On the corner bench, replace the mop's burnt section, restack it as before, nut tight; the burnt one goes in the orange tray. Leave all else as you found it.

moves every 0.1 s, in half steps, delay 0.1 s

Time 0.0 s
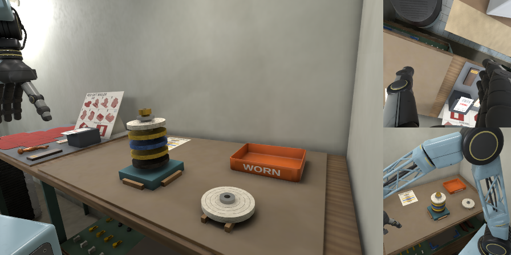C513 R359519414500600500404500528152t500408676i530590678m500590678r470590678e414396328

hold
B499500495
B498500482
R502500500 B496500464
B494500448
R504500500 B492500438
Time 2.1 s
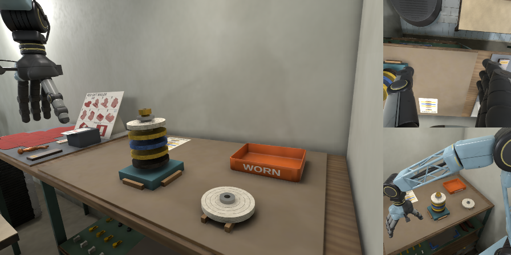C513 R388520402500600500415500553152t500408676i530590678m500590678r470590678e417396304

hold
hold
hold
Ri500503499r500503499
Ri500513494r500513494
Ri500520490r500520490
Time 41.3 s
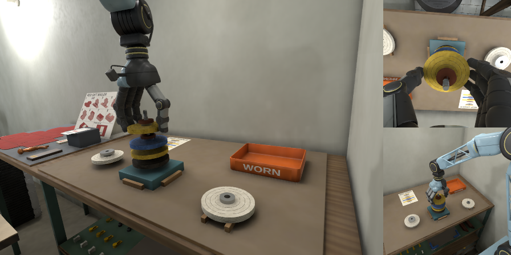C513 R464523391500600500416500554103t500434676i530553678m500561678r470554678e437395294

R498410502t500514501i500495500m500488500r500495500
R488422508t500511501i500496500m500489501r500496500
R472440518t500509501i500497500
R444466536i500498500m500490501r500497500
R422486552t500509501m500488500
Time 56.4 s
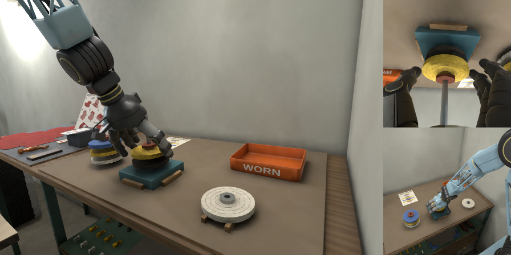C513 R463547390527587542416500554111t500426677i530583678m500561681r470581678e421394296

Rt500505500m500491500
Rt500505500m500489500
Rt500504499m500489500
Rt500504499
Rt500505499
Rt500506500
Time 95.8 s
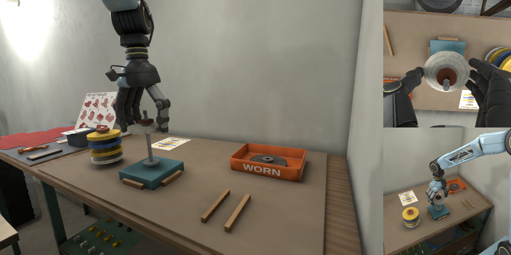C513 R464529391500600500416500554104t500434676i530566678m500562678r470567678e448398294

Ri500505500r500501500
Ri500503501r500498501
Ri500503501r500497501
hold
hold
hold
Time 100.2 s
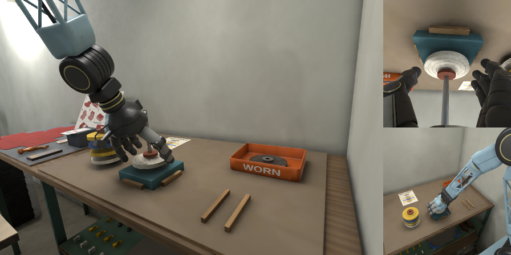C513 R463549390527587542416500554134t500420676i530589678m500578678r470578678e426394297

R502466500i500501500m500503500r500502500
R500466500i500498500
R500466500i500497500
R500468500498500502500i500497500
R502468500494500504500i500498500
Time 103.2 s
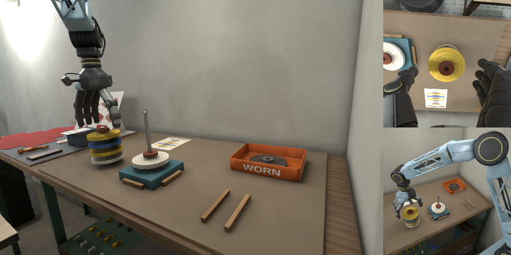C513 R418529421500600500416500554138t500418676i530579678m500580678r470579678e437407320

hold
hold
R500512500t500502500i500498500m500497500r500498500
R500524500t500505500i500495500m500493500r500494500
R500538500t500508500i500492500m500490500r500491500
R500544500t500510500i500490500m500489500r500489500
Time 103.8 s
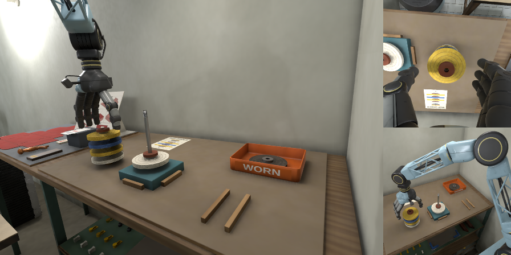C513 R418533421500600500416500554127t500423676i530575678m500573678r470574678e437408321

R500538498t500509500i500489500m500489500r500489500
R500524498t500507499i500489499m500489500r500489500
R500510498t500506499i500489499m500494500r500490500
R500502500t500506499i500496500m500494500r500495500
Rt500495500i500496500m500500501r500496500
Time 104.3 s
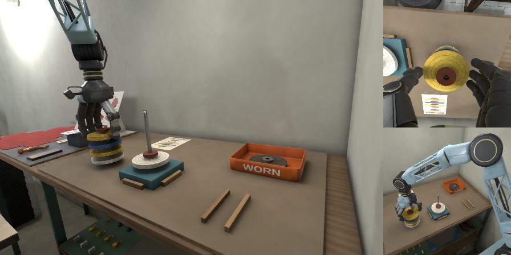C513 R417539421500600500416500554107t500432676i530560677m500562678r470560678e438410324

Rt500505502i500496501m500494501r500497501
Rt500516501i500490500m500489500r500492500
R500498500t500526500i500487500m500484500r500488500
R500488500
R500470500t500527499i500486499m500477499r500485499
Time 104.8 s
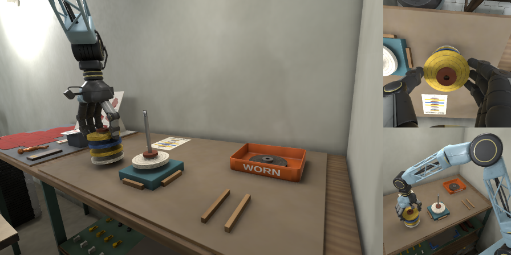C513 R418539421500600500416500554104t500434676i530554678m500562678r470555678e438410323

R502440500t500525499m500478499r500486499
R504414498t500522499i500488499m500480499r500488499
R512398490t500519500i500491500m500484500r500491500
R524398482t500516500i500494500m500486500r500493500
R548414468t500513500i500496500m500488500r500495500
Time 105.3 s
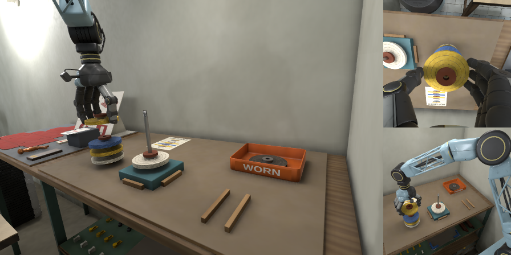C513 R419521420500600500416500554104t500433676i530553678m500561678r470554678e436403314

R570434456t500511500i500496500m500489500r500496500
R586460446t500510501i500497500m500490500r500497500
R590480440t500509501i500498500
R594496440t500508501m500491500r500498500
R594500438
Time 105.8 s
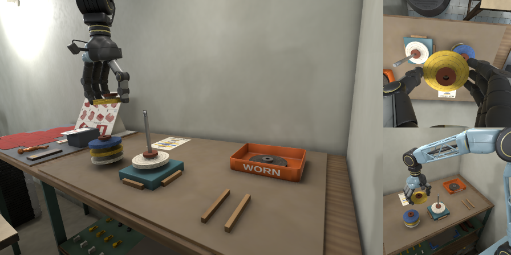C513 R440509406499600500416499554105t500432676i530553678m500561678r470554678e437397298

R596500438t500508501m500490500
R590500440i500499500
R580502448
R566506458
R540514474
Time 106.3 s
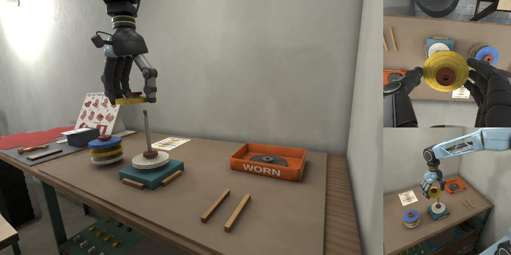C513 R460509394499600500416499554105t500432676i530553678m500560678r470554678e438394289

R518520488
R502518498
R500508500
hold
hold
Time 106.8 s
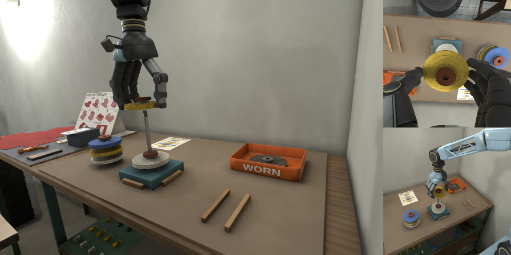C513 R464512391500600500416500554105t500432676i530553678m500560678r470554678e439394289

hold
hold
R500506500
R498512500
R498516500
R500514500
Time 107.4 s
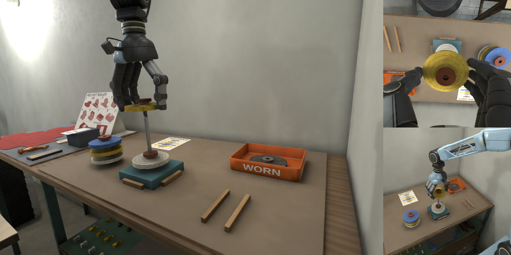C513 R464515391500600500416500554105t500432676i530553678m500560678r470554678e440395290

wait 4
R500500500
hold
hold
R500512500
R500528500
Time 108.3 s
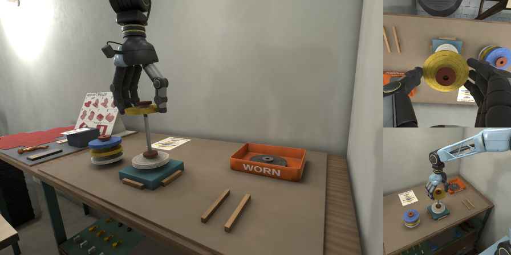C513 R464516391500600500416500554105t500432676i530553678m500560678r470554678e440395290

R500546500
R500554498
R500550498
R500538498
R500520500
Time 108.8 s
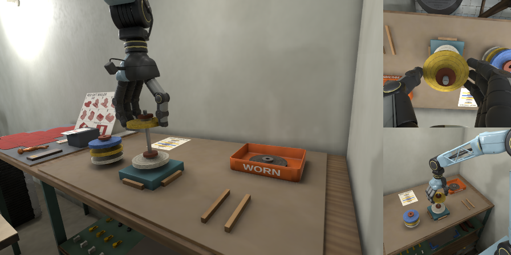C513 R464528391500600500416500554105t500432676i530553678m500560678r470554678e444397295

R500506500
hold
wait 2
Ri500514499r500514499
hold
Ri500515499r500515499
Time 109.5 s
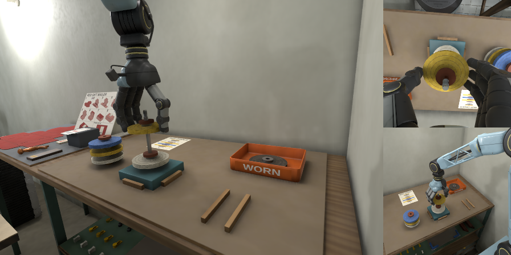C513 R464529391500600500416500554105t500432676i530559678m500561678r470559678e444398295

Rr500508500
Ri500504501r500503501
Ri500501501r500499501
hold
hold
hold
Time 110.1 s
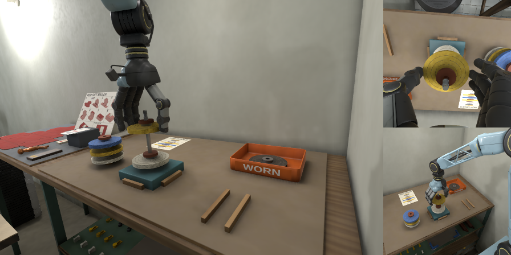C513 R464529391500600500416500554105t500432676i530570678m500561678r470569679e444398295

R500504498504500498500
R500508498508500494500
R498516496516500488500
R496522496522500484500
R496528494528500482500
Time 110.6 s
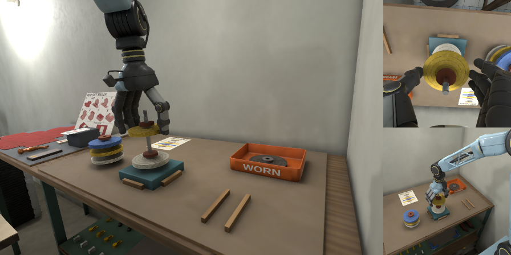C513 R463533391508599512416500554105t500432676i530570678m500561678r470569679e440396292

R498530494530500480500
R498532494530500480500
R498532496530500480500
R498528496524500484500e472494500
R498524498516500490500e482498506
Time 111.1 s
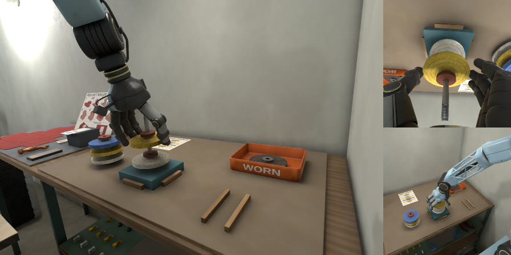C513 R463540390523591534416500554105t500433676i530570678m500561678r470568679e431393289

R500524498512500492500e484502514
R498524498512500492500
R500524500510500494500
R500524500506500496500
R498518500504500498500e482504520
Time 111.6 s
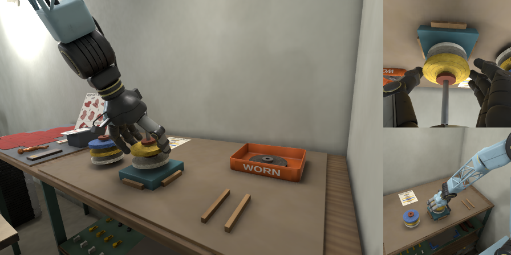C513 R463546390526587541416500554105t500433676i530570678m500561678r470568679e426393294

R498508500e492502508
R500500500
hold
hold
R500500500t500505500m500493500
R500502500t500501500m500498500
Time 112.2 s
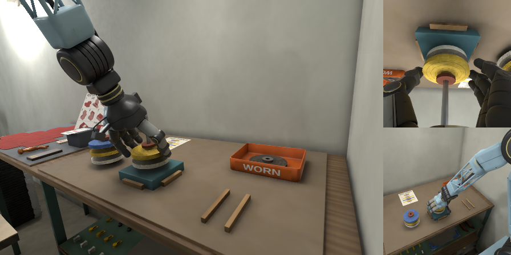C513 R463547390527587542416500554105t500433676i530570678m500561678r470568679e425394295

R500502500t500499500m500501500r500501500
Ri500501500
Rt500499500i500502500m500501500r500502500
R500498500t500499500m500501500r500502500
R500484500t500496500i500505500m500504500r500505500
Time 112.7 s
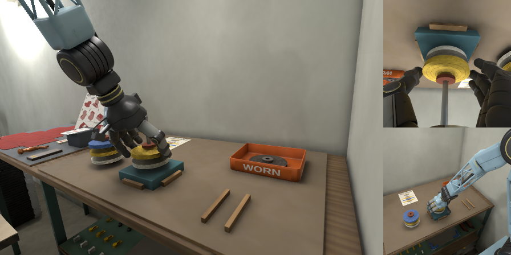C513 R463547390527587542416500554109t500431676i530571678m500563677r470570679e425394295

R502470500t500491500i500508500m500510500r500508500
R502462500498500500500t500488500i500510500m500514501r500511500
R502466500494500502500i500508500m500513501
R500468502492500504500i500504500m500508500r500504499
R500466500492500506500t500498500i500499500e508494476
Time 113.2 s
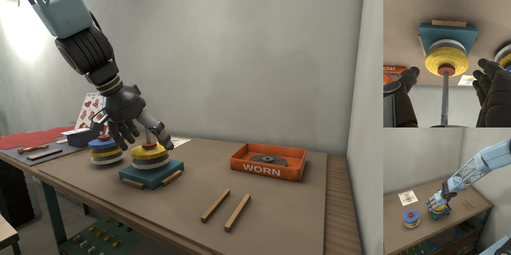C513 R463540390526588539416501554135t500419676i530582678m500578678r470581679e428392288

R500466500492500506500r500498500e500494478
R500462502488500508500i500497500r500498500e502496482
R502454502484500512500e508498484
R502448502480500514500
R502440504476500516500
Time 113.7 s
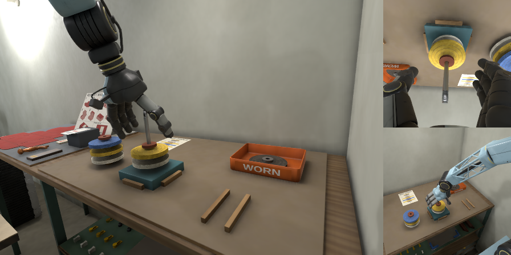C513 R463530390520593530416500555138t500418676i530579678m500579678r470579678e429391283

R502430506470500520500
R498422508466500522500
R486424514468500522500
R464440530474500518500
R438462548482500512500
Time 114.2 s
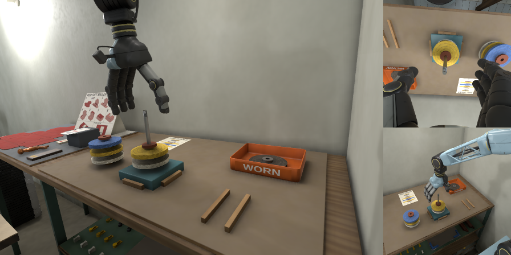C513 R461512392504600506416500554138t500418676i530579678m500579678r470579678e434393287

R416482560
R404494566494500502500
R398500566498500500500
R398504568
R402512566
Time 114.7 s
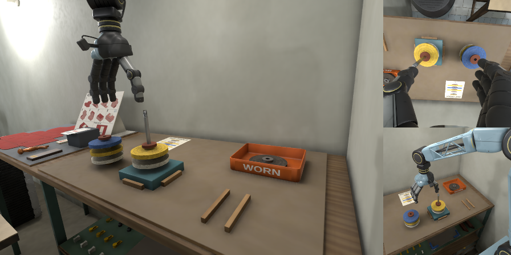C513 R439509407500600499416500554138t500418676i530579678m500579678r470579678e434397301

R408528564
R424552554
R442572538
R466584522
R484592510
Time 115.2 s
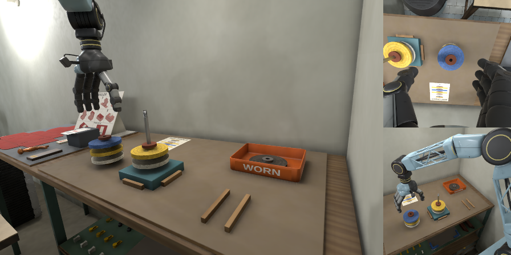C513 R419520420500600499416501554138t500418676i530579678m500579678r470579678e433405317

R494584504
R500562500
R502534498
R502514498
hold
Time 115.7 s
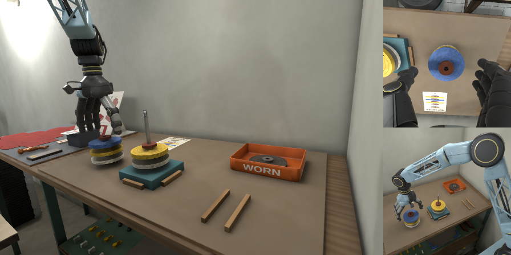C513 R418536421500600500416500554138t500418676i530579678m500579678r470579678e435408323

R500500500
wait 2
R500510500t500503500i500497500m500496500r500497500
R500524500t500507500i500494500m500493500r500493500
R500538500t500510500i500491500m500490500r500491500
R500544500t500510500i500490500m500489500r500489500
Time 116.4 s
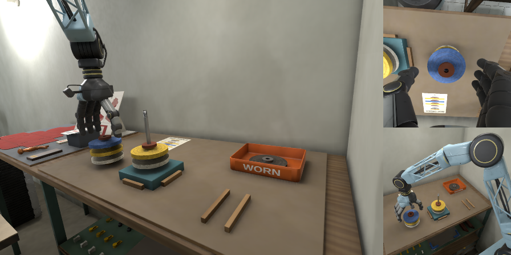C513 R418541421500600500416500554126t500424676i530573678m500573678r470573678e435410324

R500536500t500508500i500489500m500489500r500489500
R500524500t500506500i500489500m500489500r500489500
R500510500t500506500i500490500m500495500r500495500
Rt500507500i500496500m500495500r500495500
Rt500497500i500501500m500499500r500499500
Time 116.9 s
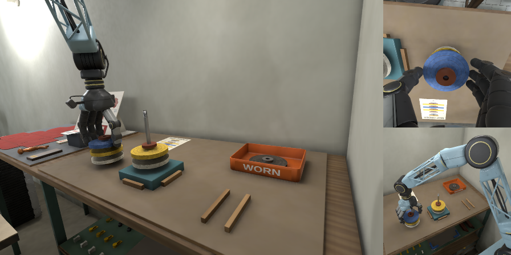C513 R418546421500600500416500554107t500432676i530559678m500562678r470561678e436412327

Rt500505501i500497500m500494500r500495500
Rt500516501i500492500m500488500r500491500
R500498500t500526500i500487500m500485500r500487500
R500486500t500524500
R500466500t500527498i500487499m500478499r500486499
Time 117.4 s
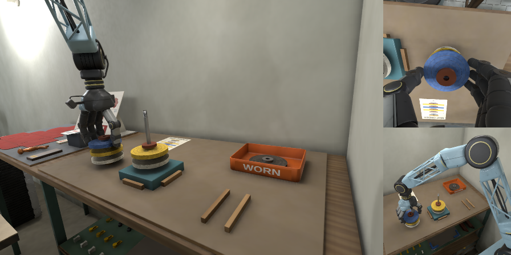C513 R417545421500600500416500554104t500434676i530554678m500562678r470555678e435411327

R500432500t500526499r500487499
R502404498t500523499i500489499m500480500r500488499
R504386496t500519500i500492500m500483500r500491500
R512384490t500515500i500494500m500485500r500493500
R532394480t500513500i500496500m500487500r500495500
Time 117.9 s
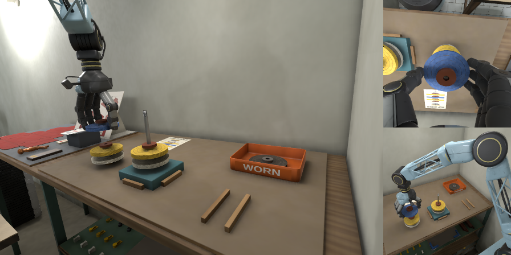C513 R418522420500600501416500554104t500434676i530554678m500561678r470554678e433404316

R556410464t500511501m500488501
R580440448t500510501i500497500r500496500
R594466440t500509501i500498500m500489501r500497500
R600488436m500489500
R600496436
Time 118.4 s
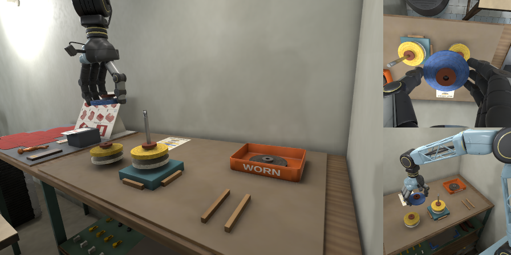C513 R435509410500600501416500554105t500433676i530554678m500561678r470554678e434397300

R600500432t500510500
R598500434
R590502442
R576504452
R548516470
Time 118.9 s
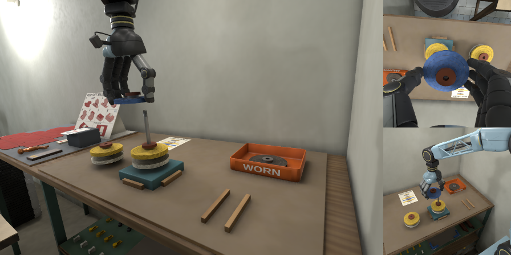C513 R459509394500600501416499554104t500433676i530554678m500561678r470554678e436394289

R522522486
R504518496
Rt500509501m500490500r500498500
Ri500499500
hold
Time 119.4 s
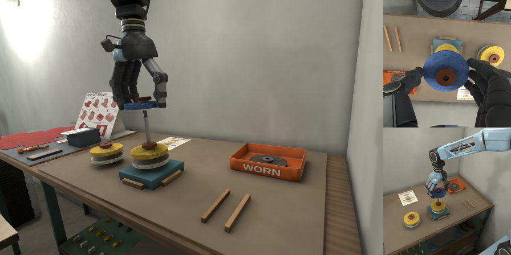C513 R464512391500600500416500554105t500433676i530554678m500561678r470554678e437394289

hold
hold
R500506500
R500512500
R500516500
R500514500
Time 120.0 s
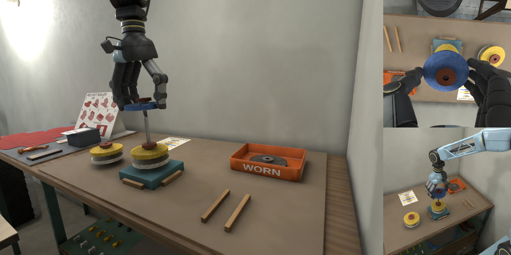C513 R464514391500600500416500554105t500432676i530554678m500561678r470554678e438394290

R500508500
hold
hold
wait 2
R500514500
R500530500
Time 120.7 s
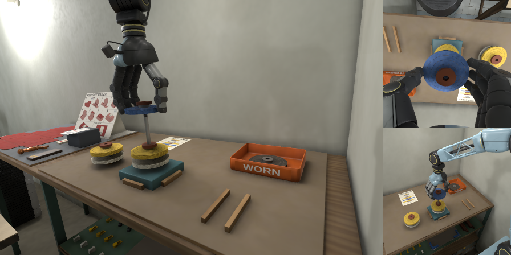C513 R464516391500600500416500554105t500432676i530554678m500561678r470554678e438395291

R500552500
R500566498e526514524
R500580498e532518530
R502582500
R500568500
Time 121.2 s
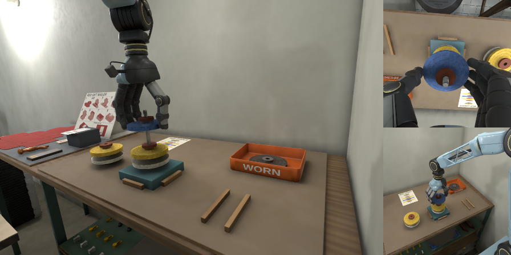C513 R464533391500600500416500554105t500432676i530554678m500561678r470554678e444398298

R500544500
R500520498
hold
R500500500
hold
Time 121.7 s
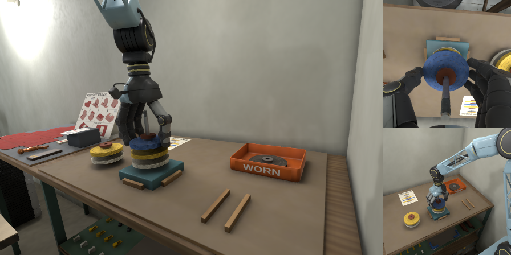C513 R464540391500600500416500554105t500432676i530554678m500561678r470554678e446400300

hold
R500500500t500505501m500495500r500499500
R500502500t500501500i500501500m500500501r500500501
Rt500499500m500501500r500501500
R500502500r500501500
Rt500499500i500501500m500501500r500501500
R500498500t500499500i500502500m500501500r500502500
R500486500t500495500i500506500m500505500r500506500
R500466500t500493500i500512500m500508500r500512500
R500434500t500493500i500514500m500510500r500514500
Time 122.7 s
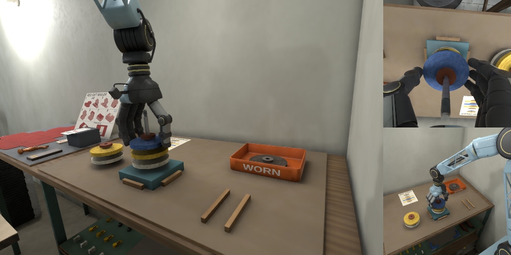C513 R464538391500600500416500554113t500429676i530558678m500565678r470558679e445399299

R498406500t500491500i500514500m500511500r500514500
R494388504t500493500i500513499m500511499r500513499
R484390510t500493500i500510499m500509499r500510499
R460412526t500496500m500504500
R432442544t500499500i500503500
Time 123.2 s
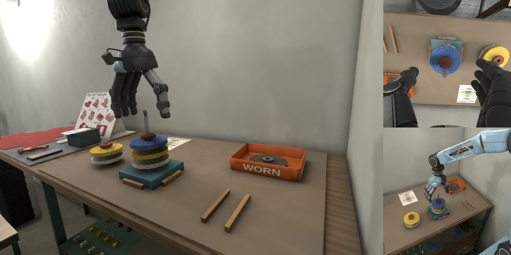C513 R462514392500600501416500554139t500418676i530578678m500580678r470578678e437394290

R410472558t500501500m500499500r500501500
R402492564
R400498566m500499500
R400502566
R400512566
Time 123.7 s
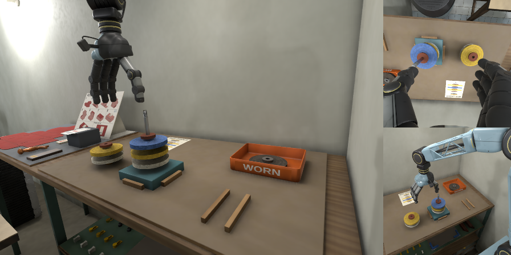C513 R436509409500600500416501554138t500418676i530580678m500580678r470580678e435397301

R404528562
R422550552
R442570538
R466584524
R482592512
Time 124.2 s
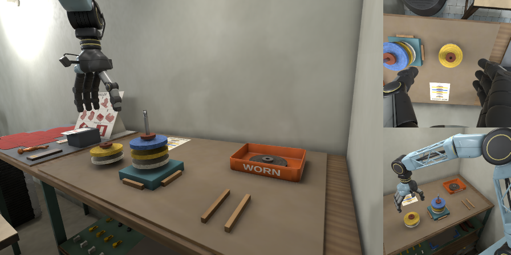C513 R418522421500600499416501554138t500418676i530580678m500580678r470580678e434405317

R494596504
R500592498
R502572498
R502548498
R500524500
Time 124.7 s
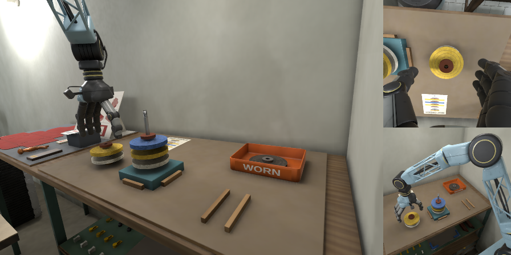C513 R418542421500600500416500554138t500418676i530580678m500579678r470580678e435410325

hold
hold
hold
hold
hold
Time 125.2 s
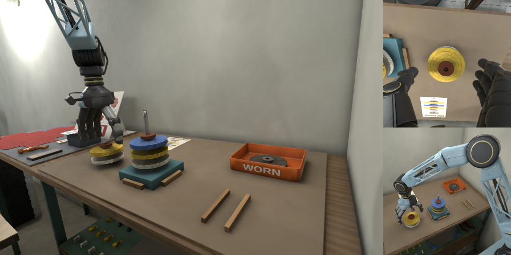C513 R417543421500600500416500554138t500418676i530580678m500579678r470580678e436411326

R500510498t500504500i500496500m500496500r500496500
R500524498t500507500i500493500m500492500r500493500
R502538498t500510500i500490500m500490500r500490500
R502542500t500510500i500489500m500489500r500489500
R502536498t500508500i500489500m500489500r500488500
R500524500t500506500i500488500m500488500r500488500
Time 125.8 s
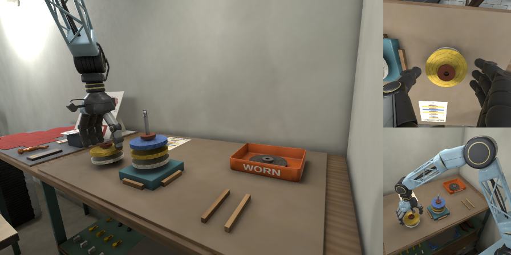C513 R418552421500600500416500554113t500429676i530566678m500566678r470566678e436414329

R500510500t500506500i500495500m500494500r500495500
Rt500507500i500495500m500499500r500495500
Rt500500501m500497501
Rt500509502i500493501m500490501r500493501
Rt500519501i500489500m500484500r500489500
